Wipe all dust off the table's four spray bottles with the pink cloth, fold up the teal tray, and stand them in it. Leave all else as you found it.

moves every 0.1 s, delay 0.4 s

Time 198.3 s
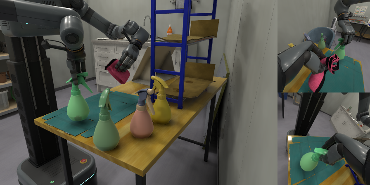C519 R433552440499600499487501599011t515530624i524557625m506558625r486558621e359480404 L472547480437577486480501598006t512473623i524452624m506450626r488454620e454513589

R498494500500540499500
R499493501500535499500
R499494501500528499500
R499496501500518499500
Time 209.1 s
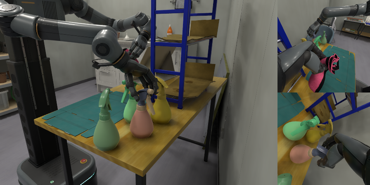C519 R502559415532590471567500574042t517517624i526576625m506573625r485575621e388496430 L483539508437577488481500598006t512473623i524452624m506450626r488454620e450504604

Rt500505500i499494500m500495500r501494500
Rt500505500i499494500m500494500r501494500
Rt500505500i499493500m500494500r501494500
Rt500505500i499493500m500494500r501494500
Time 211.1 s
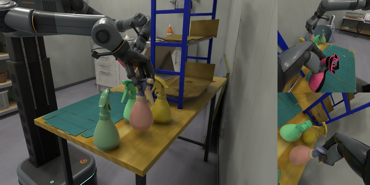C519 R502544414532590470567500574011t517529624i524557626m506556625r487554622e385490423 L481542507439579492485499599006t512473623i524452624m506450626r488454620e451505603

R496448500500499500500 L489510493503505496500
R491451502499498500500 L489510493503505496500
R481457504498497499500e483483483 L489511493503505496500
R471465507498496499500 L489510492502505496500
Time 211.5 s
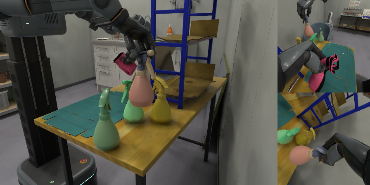C519 R502520414532590470567500574011t517529624i524557626m506556625r487554622e384481419 L478546505442581498491496600006t512473623i524452624m506450626r488454620e451505601

R462472509498494499500 L491507491502504497500
R456480511498493499500 L494504490
R456493514501492500500 L495503489
R457505518503492502500 L495503489
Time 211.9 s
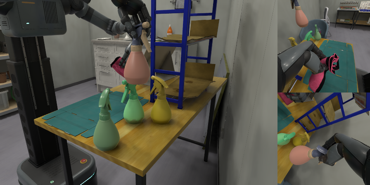C519 R495502416535589469564501577011t517529624i524557626m506556625r487554622e377474412 L473550502447584505498493600006t512473623i524452624m506450626r488454620e452507599

R459516521506493504500 L496503490
R461524523507493505500e469510492 L497502490
R463530523507493505500e471509494 L499499488499498501500
R465533523507494504500e471513496 L501496486498496502500
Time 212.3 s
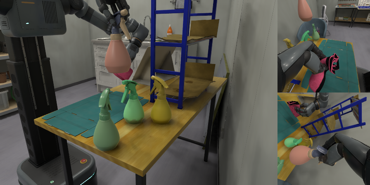C519 R476498422538588473556501583011t517529624i524557626m506556625r487554622e361476404 L471552498448585507499492600006t512473623i524452624m506450626r488454620e453508596

R470537521505498503500 L502495486497495503500
R476542518502501501500 L502495486497495504500
R481547516499505500500t504537484i498477489m500490495 L503494486497495504500
R484551515496507499500 L503494486497495504500
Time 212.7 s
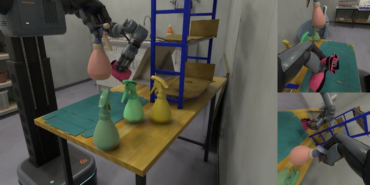C519 R460509432535592485548496588011t517529624i524557626m506556625r487554622e348481401 L470552492446584504496493600006t512473623i524452624m506450626r488454620e454510593

R485553515495508498500 L502495489498495503500
R486553515496507497500 L502496492499496502500
R489548512497506498500 L501497493498497502500
R493541508497504499500 L501497493498497502500
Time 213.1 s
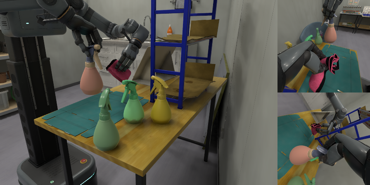C519 R452526438534593483552497585011t517529624i524557626m506556625r487554622e340486402 L471550487442581497490497599006t512473623i524452624m506450626r488454620e454512590

R496532504498502499500 L502497493498497502500
R498523501 L503497493499497502500
R500514500 L501498496
R500509500
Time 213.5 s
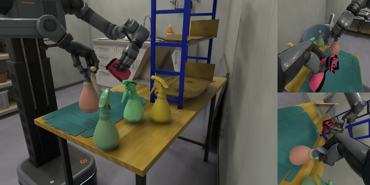C519 R447548443534590474560500580011t517529624i524557625m506556625r487554622e334497405 L472548483439579491485499599006t512473623i524452624m506450626r488454620e454513589

R500506500
R500504500
R500502500 L500500500
hold
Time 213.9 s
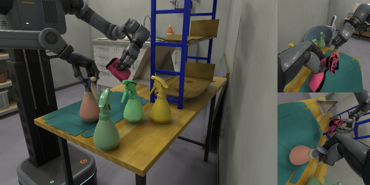C519 R447557443535590473561500579011t517529624i524557625m506556625r487554622e333503407 L473547480437577488481500598006t512473623i524452624m506450626r488454620e454514587

hold
hold
Rr501492496
hold
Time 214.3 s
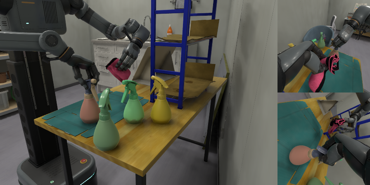C519 R447559443535590473561500579011t517529624i524557625m506556625r487554622e333504408 L473547480438577488481500598006t512473623i524452624m506450626r488454620e454514587

L499499500
hold
hold
L500500500500500501500
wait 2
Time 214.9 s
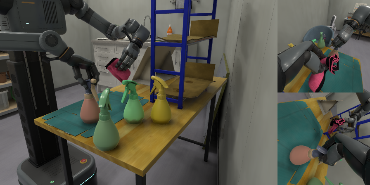C519 R447559443535590473561500579011t517529624i524557625m506555625r487553621e333504408 L472547480438577488482500598006t512473623i524452624m506450626r488454620e454514587

Rt501522493i499487495m500495497r500496498
R499500500t500502500i500499500m500499500r500499500
Rt500499500i500501500m500501500r500501500
Rt500499500i500502500m500502500r500502500
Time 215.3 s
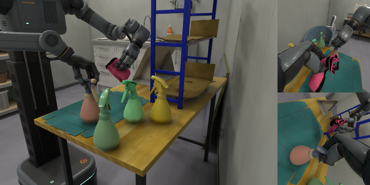C519 R447559443535590473561500579011t517529624i524557625m506555625r487553621e333504408 L472547480437577488482500598006t512473623i524452624m506450626r488454620e454514587

Rt500499499i500502499m500502499r500502500
Rt500499500i500502500m500503500r500503500
Rt500495499i501509499m500509500r499511500
Rt500491499i501513499m500514500r499516500
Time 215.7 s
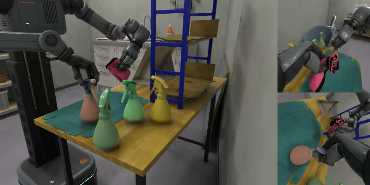C519 R446559443535590473561500579015t517526624i525559626m506557625r487555621e333504408 L472547480437577488482500598006t512473623i524452624m506450626r488454620e454514587

Ri501513500m500514500
Rt500496500i501508500r499510499
Rt500500501
hold
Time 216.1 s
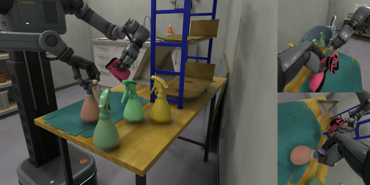C519 R446559443535590473561500579024t517523624i525564625m506563625r486562621e333504408 L472547480437577488482500598006t512473623i524452624m506450626r488454620e454514587

R500498500t500501500r500501500
R500494500
R500487500
R500479500
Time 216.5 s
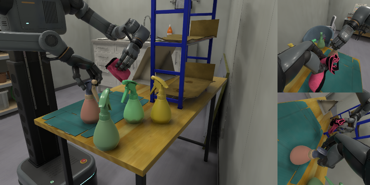C519 R446559443535590473561500579040t517518624i526575625m506575625r485575621e333504408 L472547480437577488482500598006t512473623i524452624m506450626r488454620e454514587

R500474500
R501471500
R500476500
R500487500
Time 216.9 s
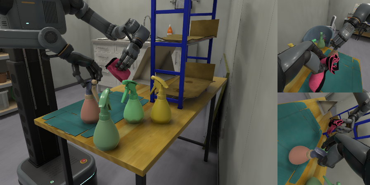C519 R446555443535590473561500579040t517518624i526575625m506575625r485575621e333503407 L472547480437577488482500598006t512473623i524452624m506450626r488454620e454514587

hold
hold
hold
R497497491503507500500t500495500i500505500m500505500r500505500
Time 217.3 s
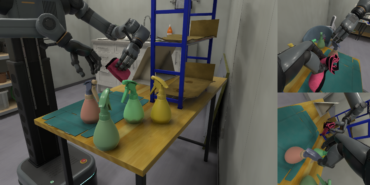C519 R446544443535590473561500579040t517518624i526575625m506575625r485575621e333497405 L472547480437577488482500598006t512473623i524452624m506450626r488454620e454514587

R493493480507515499500t500490500i501510500m500511500r499510500
R489488467510524498500t500485500i501515500m500515500r499515500
R487485459513531498500t500483500i502517500m500517500r499516500
R486484455514534499500t500482500i502517500m500517500r499516500
R486484454515534499500t500482498m500518499r499513500
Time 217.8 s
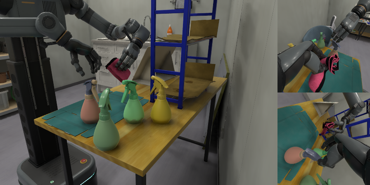C519 R446543442534590473564499577042t517518624i526576625m506576625r485576621e332497405 L472547480437577488482500598006t512473623i524452624m506450626r488454620e454514587

R486484455514534498500t500483495i502516495m500518496r499516497
R485484454514534498500t500487494i501513494m500513495r499515495
R485484454514534499500
R486484455514534499500m500503498
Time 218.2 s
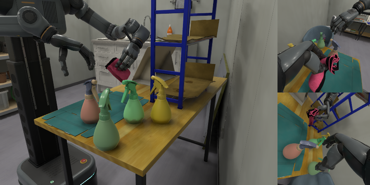C519 R440537423524595479592485536088t517494624i528599625m506599625r483598621e317496407 L472547480437577488482500598006t512473623i524452624m506450626r488454620e454514587

R489487460515531497500
R492492467517526494500
R499500480521518490500
R506507493523511485500e494517510
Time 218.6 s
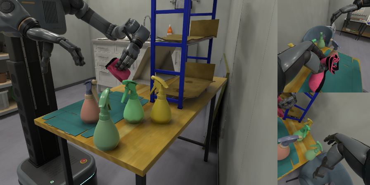C519 R434530406519598489597480490096t517480618i530612620m506614621r481613617e311496408 L472547480437577488482500598006t512473623i524452624m506450626r488454620e454514587

R512515505524505481500
R513522514523501480500
R510529519521500483500
R505534522518501487500
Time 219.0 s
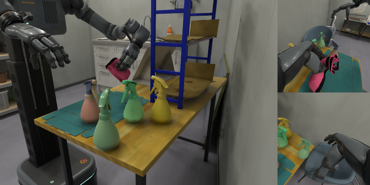C519 R432527393530595512582481446096t517479617i530614619m506615620r481615616e307501412 L472547480437577488482500598006t512473623i524452624m506450626r488454620e454514587

R500540526516501491500
R496543528514500493500
R495544527514500495500
R495543527514501496500
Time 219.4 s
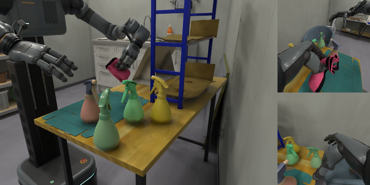C519 R438537400553575540576480438096t517479617i530614619m506615620r481615616e305513420 L472547480437577488482500598006t512473623i524452624m506450626r488454620e454514587

R495544528514501496500
R495544528513500495500
R496541524512500496500e506499496
R496537520511501497500e505520519 L500500500
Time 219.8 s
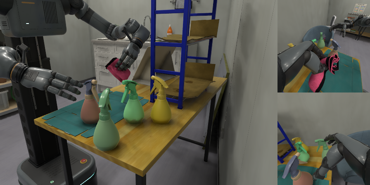C519 R437553411559561553574485435096t517479617i530614619m506615620r481615616e304518426 L472547480437577488482500598006t512473623i524452624m506450626r488454620e454514587

R496531521510500497500
R496526518508500497500
R497518513506500498500
R499509506
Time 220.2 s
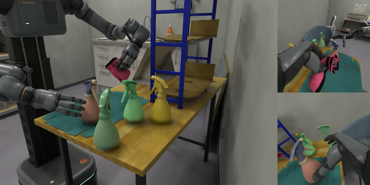C519 R435571422563546563573494432096t517479617i530614619m506615620r481615616e305520426 L472547480437577488482500598006t512473623i524452624m506450626r488454620e454514587

hold
hold
hold
R504503504
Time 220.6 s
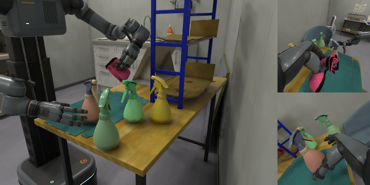C519 R434582430565534568573500431096t517479617i530614619m506615620r481615616e307532441 L472547481437577488482500598006t512473623i524452624m506450626r488454620e454514587

R509508509
R513511513
R515512515
R516511516
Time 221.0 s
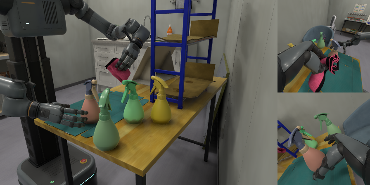C519 R434582430565534568573500431096t517479617i530614619m506615620r481615616e307532441 L472547480437577489482500598006t512473623i524452624m506450626r488454620e454514587

R517509516
R516507517
R515505516
R512503512
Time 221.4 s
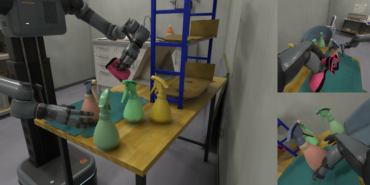C519 R440587436565534568573500431096t517479617i530614619m506615620r481615616e313536444 L472547480437577488482500598006t512473623i524452624m506450626r488454620e454514587

R508502508
R504501505
hold
hold
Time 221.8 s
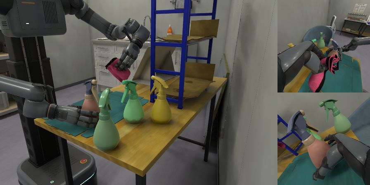C519 R447590443565534568573500431096t517479617i530614619m506615620r481615616e319537445 L472547480437577488482500598006t512473623i524452624m506450626r488454620e454514587

hold
Rt500506503i499494503m500495503r500495503
Rt500511506i499489506m500489505r501490505
Rt500511505i499489505m500488504r501489504
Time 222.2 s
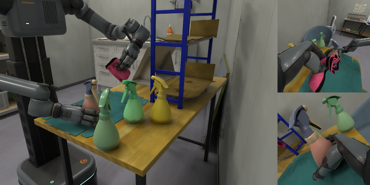C519 R448590445565534568573500431096t517479617i530614619m506615620r481615616e319538445 L472547480437577488482500598006t512473623i524452624m506450626r488454620e454514587

Rt500503502i499489503m500489502r501489502
Rt500502501i499492501m500489500r501490501
Rt500505501i499490500m500488500r501488501
Rt500510501i499488500m500488500r501487500
Rt500499500i499488500m500501500r501488500
